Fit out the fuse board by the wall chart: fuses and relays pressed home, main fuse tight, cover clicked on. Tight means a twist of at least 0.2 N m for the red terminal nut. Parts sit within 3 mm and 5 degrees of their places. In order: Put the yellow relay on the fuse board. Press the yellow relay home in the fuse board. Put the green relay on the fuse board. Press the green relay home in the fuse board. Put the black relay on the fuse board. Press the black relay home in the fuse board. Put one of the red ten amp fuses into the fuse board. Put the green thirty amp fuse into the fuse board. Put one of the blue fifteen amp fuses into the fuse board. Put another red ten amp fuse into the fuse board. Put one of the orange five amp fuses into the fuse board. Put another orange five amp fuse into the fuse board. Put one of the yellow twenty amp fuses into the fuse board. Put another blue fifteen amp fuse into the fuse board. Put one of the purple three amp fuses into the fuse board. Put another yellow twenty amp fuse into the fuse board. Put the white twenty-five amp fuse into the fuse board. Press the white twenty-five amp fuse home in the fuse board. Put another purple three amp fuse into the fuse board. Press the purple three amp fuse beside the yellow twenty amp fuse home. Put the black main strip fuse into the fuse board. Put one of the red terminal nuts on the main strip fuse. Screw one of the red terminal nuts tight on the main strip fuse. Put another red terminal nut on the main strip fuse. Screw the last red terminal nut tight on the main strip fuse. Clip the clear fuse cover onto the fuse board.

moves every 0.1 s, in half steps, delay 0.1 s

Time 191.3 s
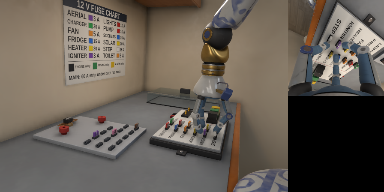C512 R548550394500600501408500540038t500473647i523513647m477514647e577430342

hold
hold
hold
hold
hold
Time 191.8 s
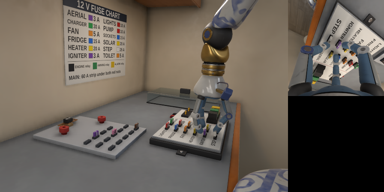C512 R548549394500600501408500540037t500473647i523513647m477514647e577430342

hold
hold
Rt500502498
hold
hold
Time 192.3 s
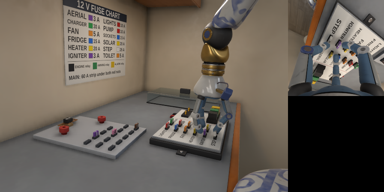C512 R548549394500600501408500540037t500473647i523513647m477514647e577430342

hold
hold
hold
hold
hold
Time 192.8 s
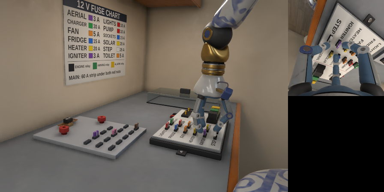C512 R548549394500600501408500540037t500474645i523513647m477514647e577430342

Rt500500501
hold
R495502487t500499502
R493502484
R493504484
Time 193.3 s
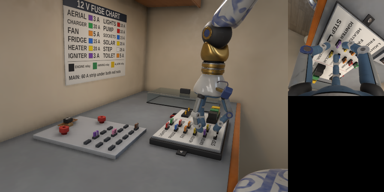C512 R548549394501600501408500540037t500475646i523513647m477514647e577430342

R494504482t500499501
Rt500498501
hold
hold
Rt500497501
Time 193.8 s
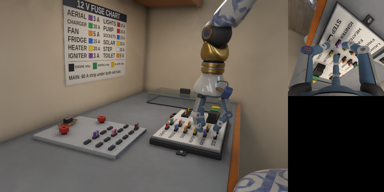C512 R548549394501600501408500539037t500474646i523513647m477514647e577430341

hold
hold
Rt500497501
hold
Rt500497501
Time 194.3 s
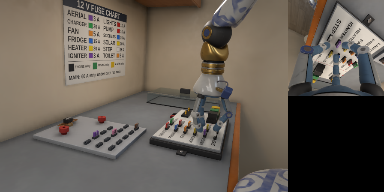C512 R548549394501600501408500539037t500474646i523513647m477514647e577430341

R495506485
R498504489
R499504494t500496502
R502504498
R504506501
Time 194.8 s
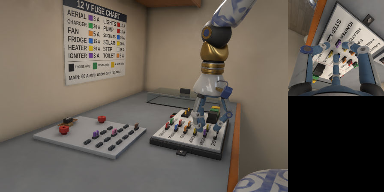C512 R548549394501600501408500540037t500474646i523513647m477514647e577430342

R504508501
hold
R501506496t500497501
R499504496t500498500
R497502493
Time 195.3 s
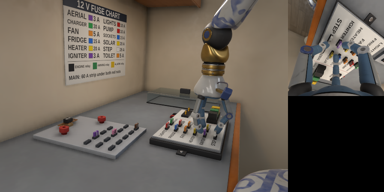C512 R549550394500600500409500541039t500471648i523513647m477514647e576430343

R495502493
R496500491t500500499
R496500489t500501499
R494500489t500502499
R492500488t500504499
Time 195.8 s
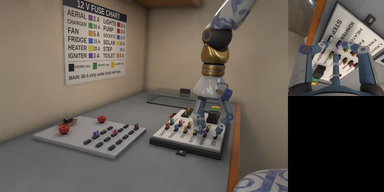C512 R549550393500600500409500541040t500469647i523513647m477514647e576430343

R493500492t500506499
Rt500508499
R497500497t500509498
R496500499t500510498
Rt500510497
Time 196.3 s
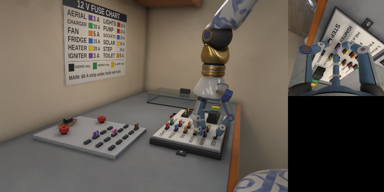C512 R548550391500600500409500541041t500468648i523513647m477514647e577430342

Rt500511497
Rt500511497
Rt500512497
Rt500512496
Rt500513496
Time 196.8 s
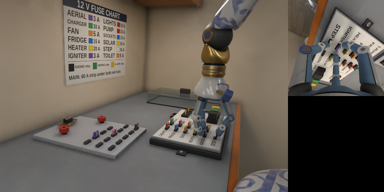C512 R548550391501600500409501541040t500469648i523513647m477514647e577430342

hold
Rt500514496
R494492501t500514495
R496480499t500514495
R498472500t500515495
